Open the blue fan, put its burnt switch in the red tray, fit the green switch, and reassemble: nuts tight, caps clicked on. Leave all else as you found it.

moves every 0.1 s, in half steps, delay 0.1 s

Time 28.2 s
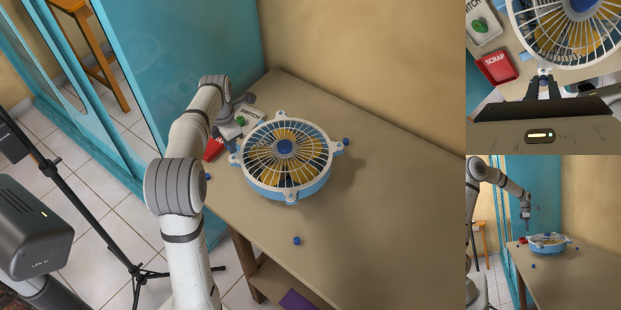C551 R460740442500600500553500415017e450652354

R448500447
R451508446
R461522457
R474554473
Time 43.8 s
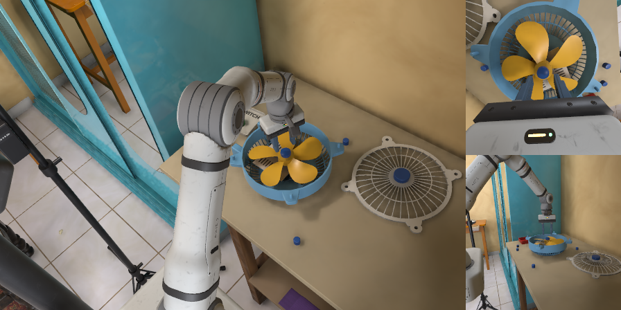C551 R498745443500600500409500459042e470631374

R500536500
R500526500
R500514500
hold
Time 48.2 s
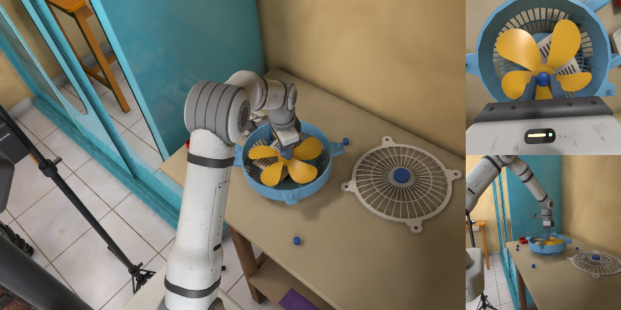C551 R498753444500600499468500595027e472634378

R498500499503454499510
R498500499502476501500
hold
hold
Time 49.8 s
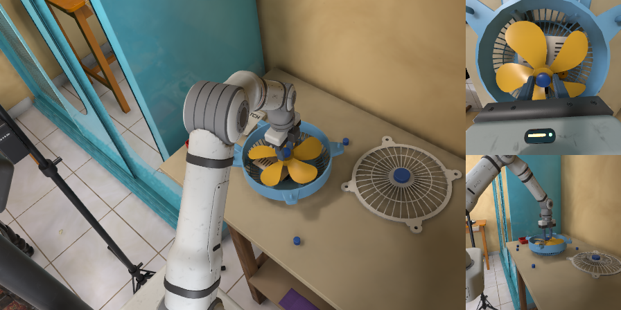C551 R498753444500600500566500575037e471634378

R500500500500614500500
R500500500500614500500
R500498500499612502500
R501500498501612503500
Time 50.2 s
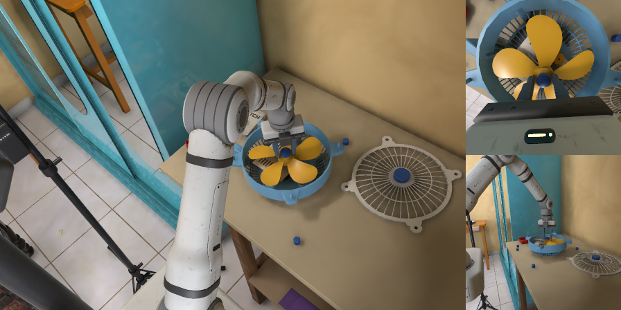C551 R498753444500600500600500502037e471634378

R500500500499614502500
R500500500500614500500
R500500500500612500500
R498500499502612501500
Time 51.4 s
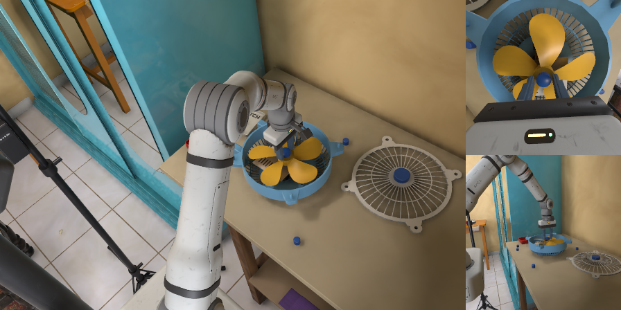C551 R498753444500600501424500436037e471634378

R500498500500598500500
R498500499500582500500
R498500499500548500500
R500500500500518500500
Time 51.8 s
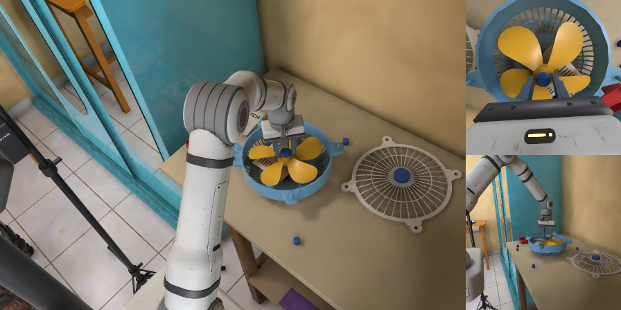C551 R498753443500600500400500496037e471634378

hold
R500500500500500500463
hold
hold
hold
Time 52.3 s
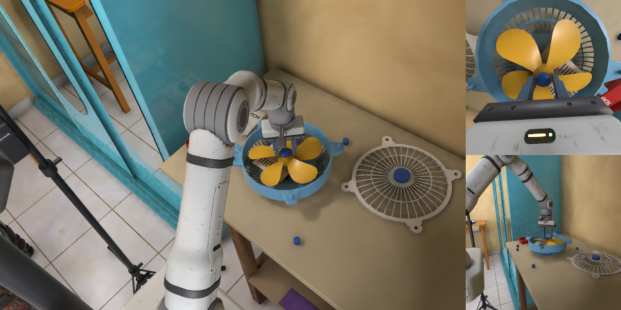C551 R498753444500600500400500499037e471634378

hold
hold
hold
hold
R501498498500470500500
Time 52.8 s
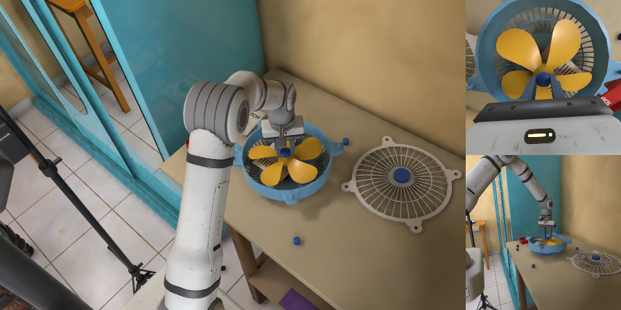C551 R498753444500600500400500499027e471634378

R501498498500436500500
R501498498500410500500
R501498498501398498500
R501498498501392498500
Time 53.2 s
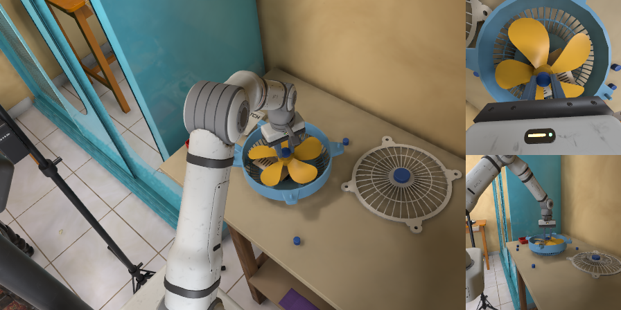C551 R498753444500600500412500453027e472634378

R501498498499390497500
R501498498499390497500
R503498499501390498500
R502498501501390498500
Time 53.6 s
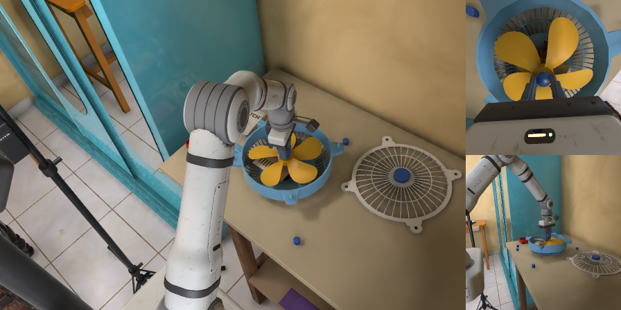C551 R498753443499600500472500404027e471634378

R502498501501390498500
R502498501501390498500
R502498501501390498500
R502498501503392499500
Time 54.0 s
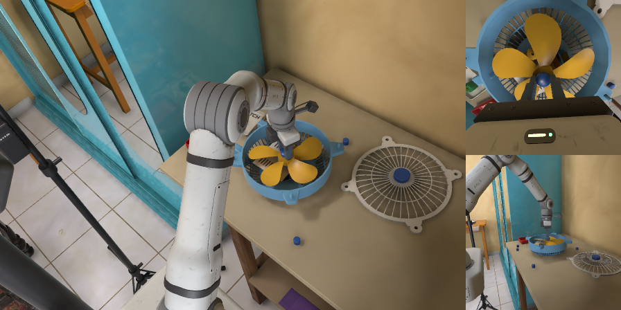C551 R498753443499600499549500413027e472634378

R501498503503392499500
R501498503502390497500
R501498503501390498500
R499498502501390498500
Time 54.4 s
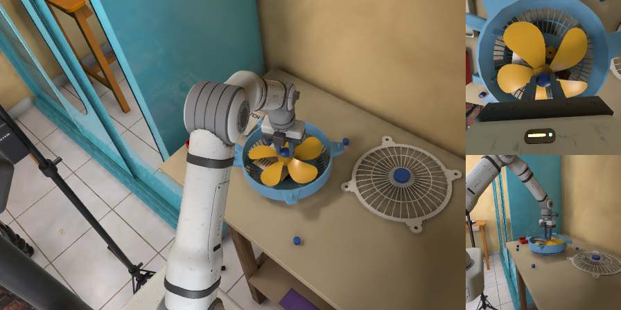C551 R498753443500600500597500474027e471634378

R499498502501390498500
R499498502501390498500
R499498502501392498500
R499498502501392498500
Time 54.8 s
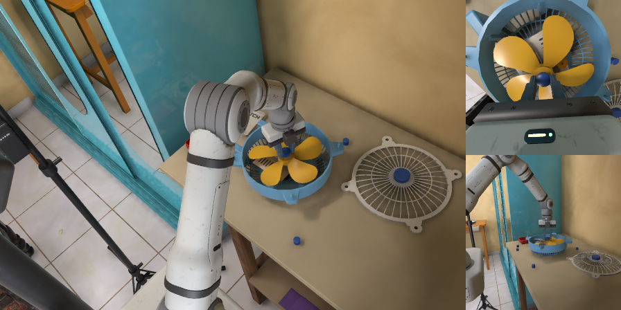C551 R498753443500600499586501551027e472634378

R499498502503390499500
R497498501503390499500
R497498501503390499500
R498498499503390499500
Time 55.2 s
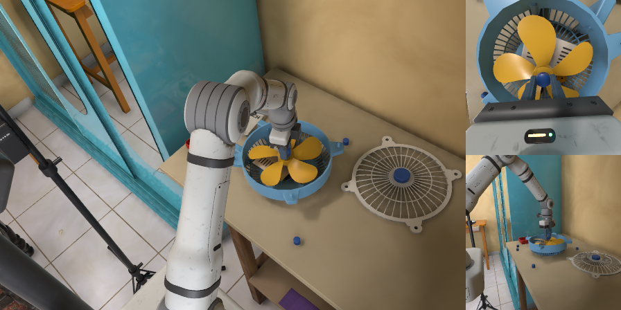C551 R498753444499600499525501597027e472634378

R498498499503392499500
R498498499503398499500
R498498499503408499500
R498498499503430499500
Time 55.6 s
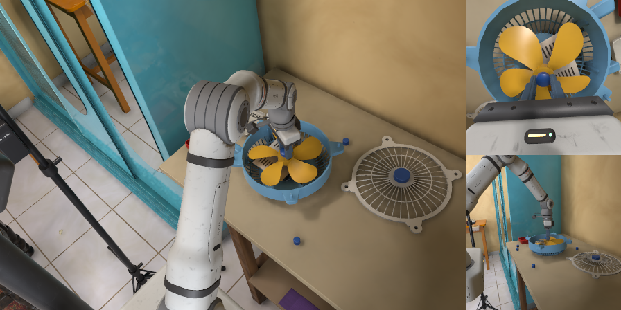C551 R498753444500600499451500587027e472634378

R498498499503456499510
R499498497502478501500
hold
hold
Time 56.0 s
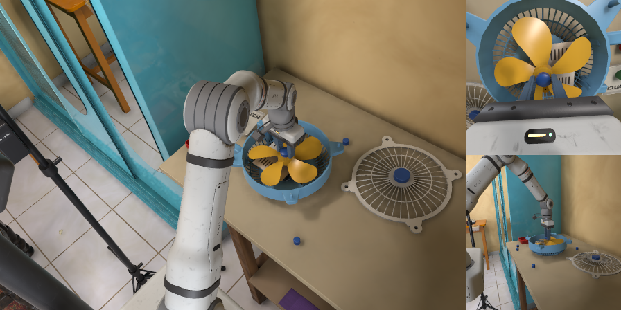C551 R498753443500600500428500570036e471634378

R500500500
hold
hold
R500500500500532500500
R500500500500566500500
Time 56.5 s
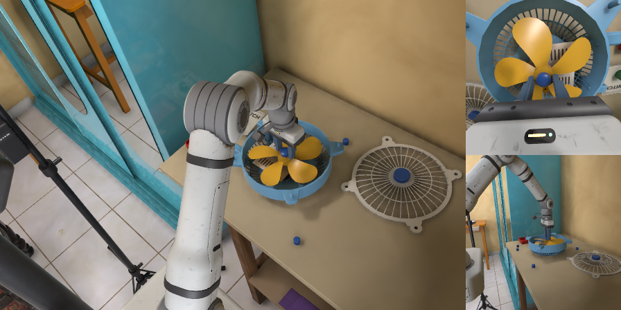C551 R498753443499600500430499571037e472634377

R500500500500592500500
R500500500500604500500
R500500500499612502500
R498498499499614502500
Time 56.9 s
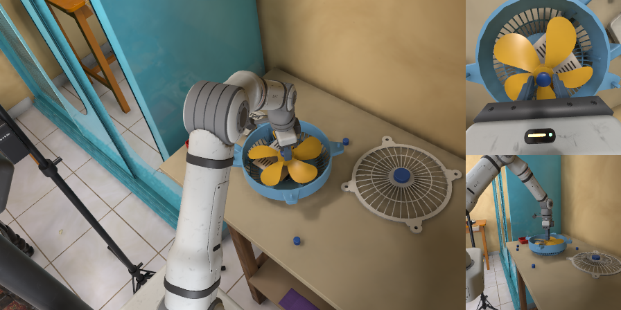C551 R498753444500600500490500600037e471634378

R500498500499614502500
R500500500500612500500
R500500500500612500500
R498500499502612501500
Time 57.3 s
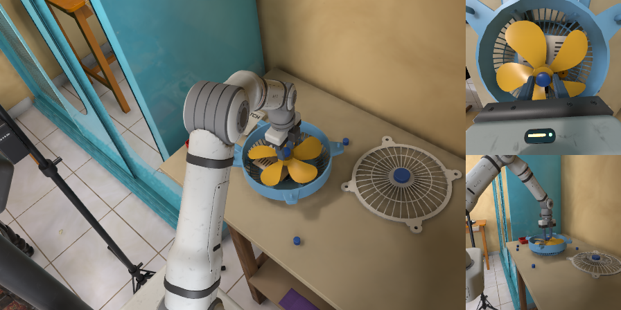C551 R498753444500600500566500575037e471634378

R500498500502614501500
R500500500499614502500
R500500500499612502500
R500500500501612503500
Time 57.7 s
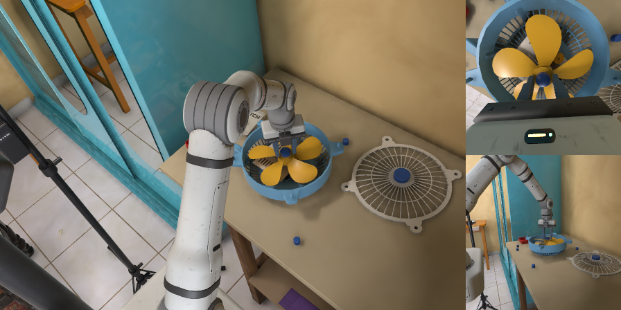C551 R498753444500600500600500502037e471634378

R500498500502614501500
R500498500500614500500
R498500499499612502500
R500500500501612503500
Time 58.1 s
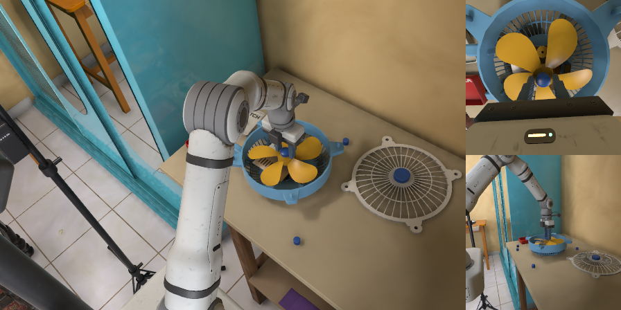C551 R498753444500600500570500428037e471634378

R501500498501614503500
R500500500500614500500
R500500500500612500500
R500500500500612500500
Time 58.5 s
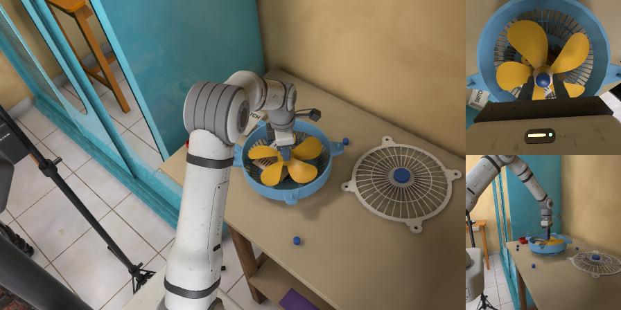C551 R498753444500600500495500400037e471634378

R500498500501612503500
R500498500501614503500
R500500500500614500500
R500500500500610500500
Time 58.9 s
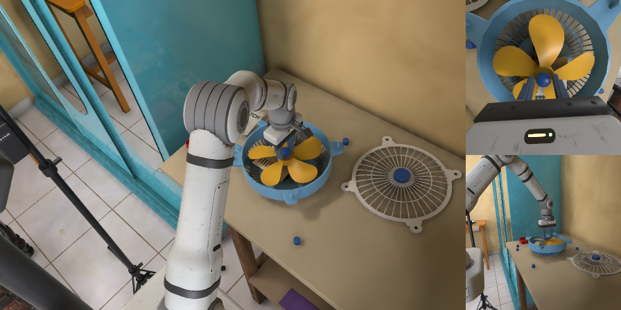C551 R498753444500600500423500436037e472634378

R498500499500598500500
R500500500501582503500
R500500500502548501500
R500500500500518500500
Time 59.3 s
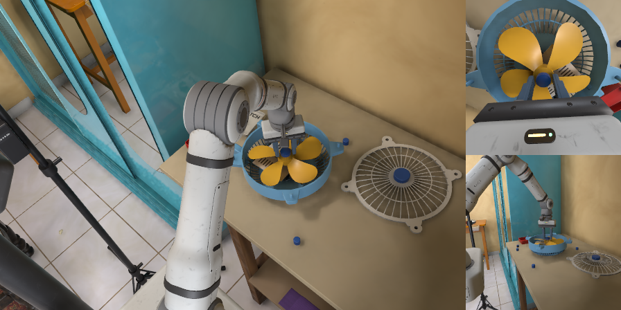C551 R498753444500600501400500496037e471634378

hold
R500498500500500500463
hold
hold
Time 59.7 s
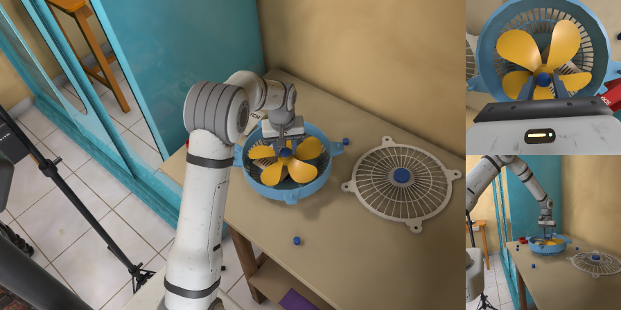C551 R498753444500600500400500499037e471634378

hold
hold
hold
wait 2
R500500500500468500500
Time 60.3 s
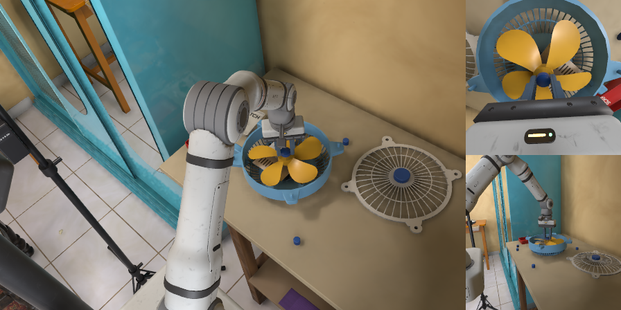C551 R498753444500600501400500499027e471634378

R500500500500436500500
R500500500498412499500
R500500500499398497500
R500500500501392498500
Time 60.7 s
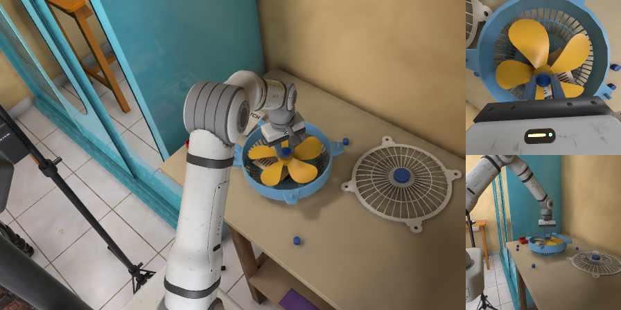C551 R498753444500600500412500452027e471634378

R500500500501392498500
R500500500501390498500
R500500500501390498500
R500500500501390498500
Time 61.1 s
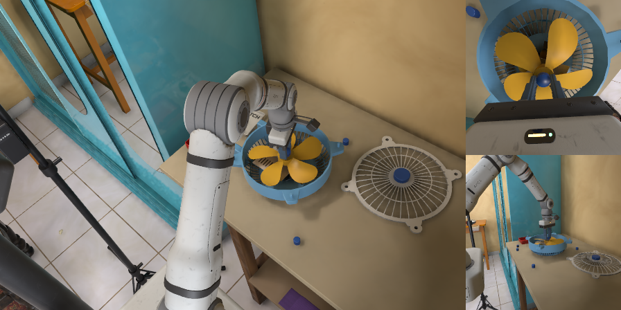C551 R498753444499600500472500404027e472634378

R500500500501390498500
R500500500501390498500
R500500500501392498500
R500500500501392498500
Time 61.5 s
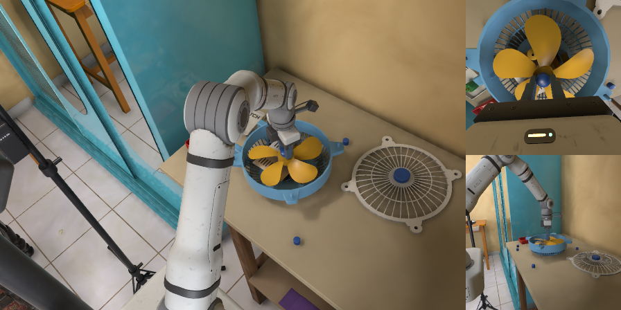C551 R498753444499600499549500413027e472634378

R500500500501390498500
R500500500503390499500
R500500500503390499500
R500500500501392498500
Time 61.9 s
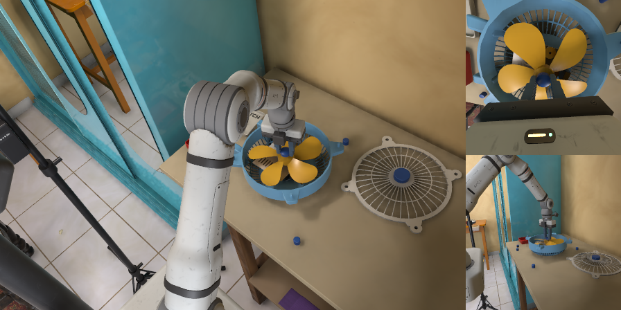C551 R498753444500600500597500474027e472634378

R500500500501392498500
R501500498501390498500
R501500498501390498500
R501500498501390498500
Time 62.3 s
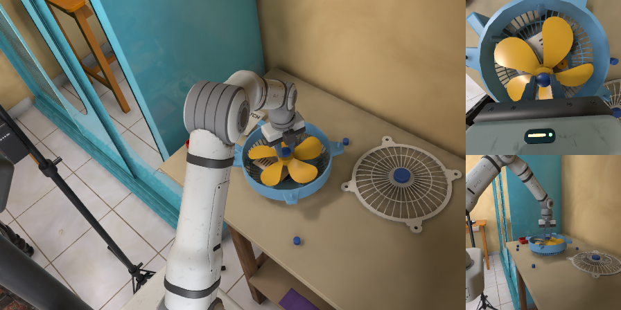C551 R498753444499600500586501550027e472634378

R501500498502390497500
R501500498502390497500
R501500498502390497500
R500500500502392497500
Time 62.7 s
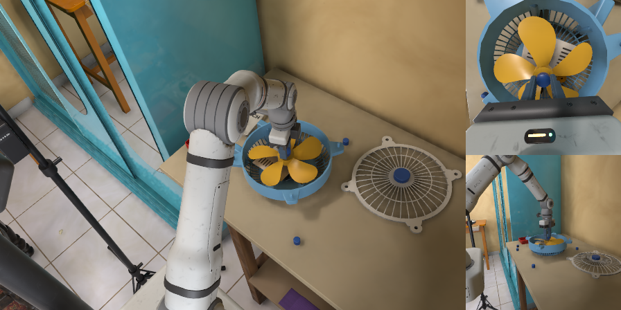C551 R498753444499600500524501597027e472634378

R500500500501392498500
R500500500503398499500
R500500500503408499500
R500500500501430498500
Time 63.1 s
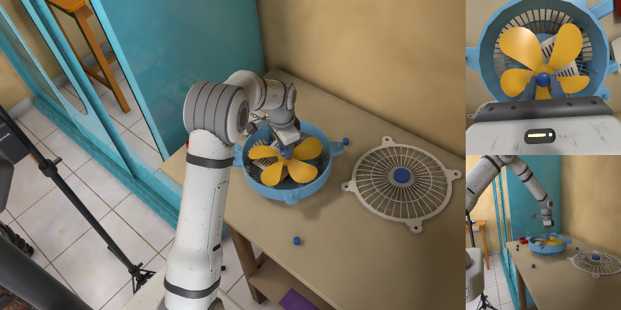C551 R498753444500600500451500587027e471634378

R500500500501454498510
R500500500502478501500
hold
hold
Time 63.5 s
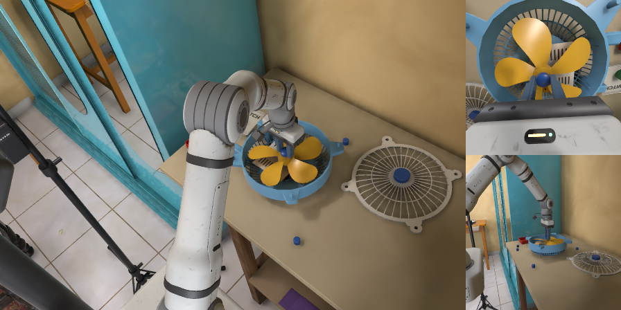C551 R498753444499600500428500570033e471634378

R500498500501500498500
hold
R500500500
hold
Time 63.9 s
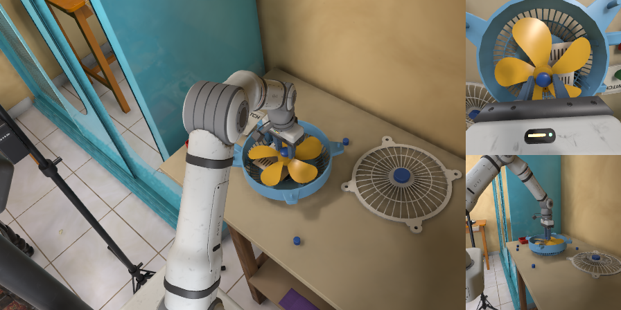C551 R498753444500600501428500570037e471634377

hold
R500498500500530500500
R500498500499560502500
R500500500499584502500
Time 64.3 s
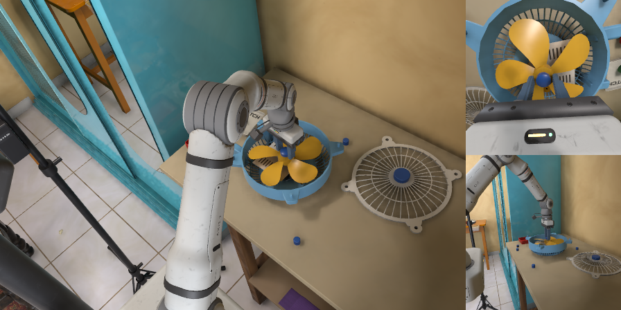C551 R498753444500600500439500579037e471634377

R500500500500596500500
R498500499500602500500
R498498499502604501500
R500500500501604503500
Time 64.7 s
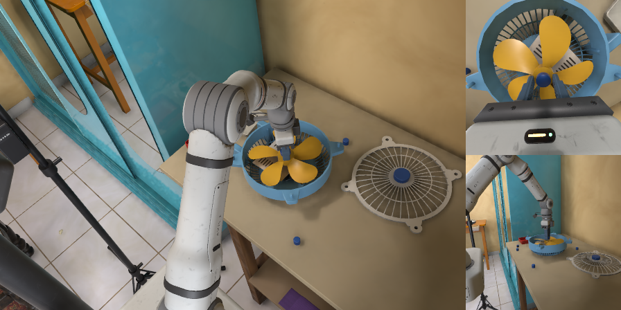C551 R498753444500600500504500600037e471634378

R500500500499604502500
R500500500499604502500
R500500500500604500500
R501498498500604500500
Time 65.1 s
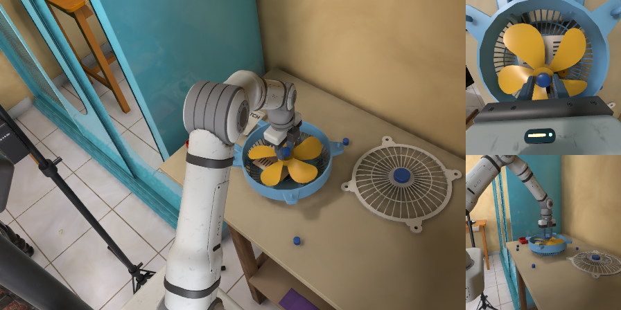C551 R498753444500600500571500570037e471634378

R500500500499604502500
R500500500499604502500
R500500500500604500500
R500498500502604501500
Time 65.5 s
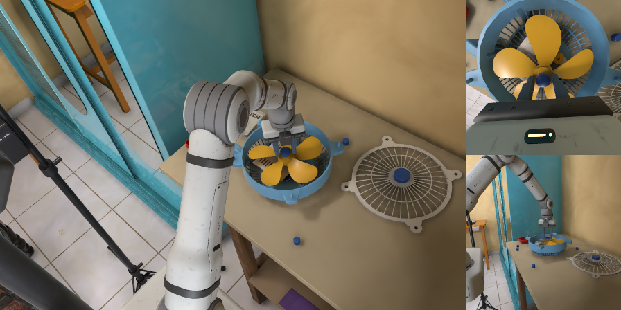C551 R498753444500600500600500502037e471634378

R498498499502604501500
R500500500499604502500
R500500500499604502500
R500500500500604500500
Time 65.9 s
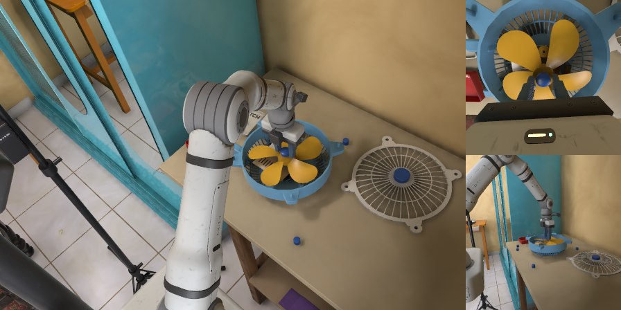C551 R498753444500600500574500433037e471634378

R501500498502602501500
R500500500502590501500
R500500500499574502500
R500498500499544502500
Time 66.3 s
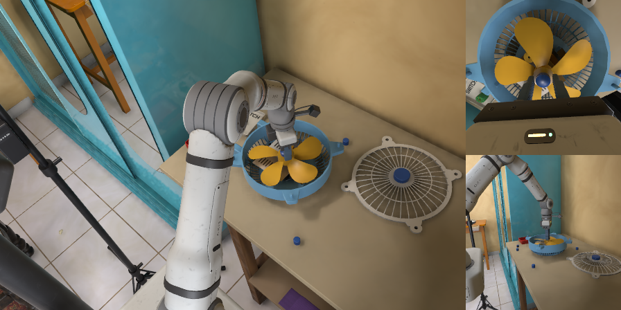C551 R498753444500600500515500401037e471634377

R500498500500518500500
hold
R498500499500500500463
hold
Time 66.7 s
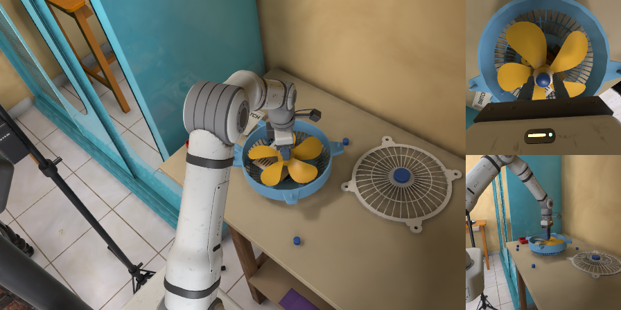C551 R498753444500600500501500400037e471634378

hold
hold
hold
hold
R500500500500468500500
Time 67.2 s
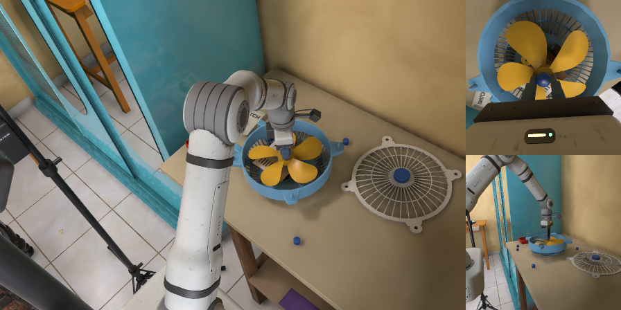C551 R498753444500600500501500400027e471634378

R500500500501434498500
R500500500501408498500
R500500500501396498500
R500500500501390498500
